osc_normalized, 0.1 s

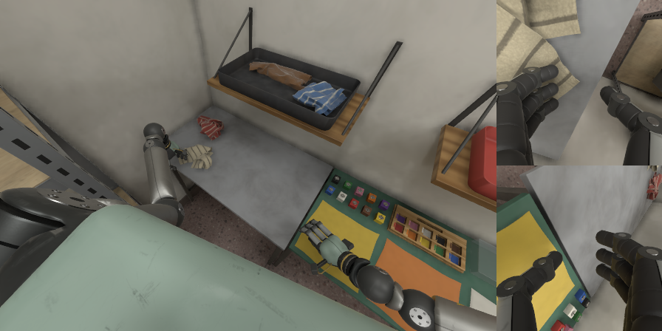R 367 -108 98, 48 59 -65, 33 56 76, 40, tips 0 -30 145, 23 28 147, 0 28 147, -23 28 146. L 485 570 31, 13 -1 -99, -99 -1 -13, 50, tips 0 35 145, 23 -33 147, 0 -33 147, -23 -33 147. Base. Head 23 54. Camera 121 28 767, 53 22 -81, 39 -92 0

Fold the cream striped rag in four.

[0.000, 0.000, 0.000, 0.000, 0.000, 0.000, 0.37, 0.000, 0.000, 0.000, 0.000, 0.000, 0.000, 0.000, 0.000, 0.000, 0.000, 0.000, 0.000, -0.002, 0.002, -0.016, -0.003, 0.007, 0.002, 0.21, 0.000, 0.000, 0.000, 0.000, 0.000, 0.000, 0.000, 0.000, 0.000, 0.000, 0.000, 0.000, 0.000, 0.000, 0.000, 0.000, 0.000]
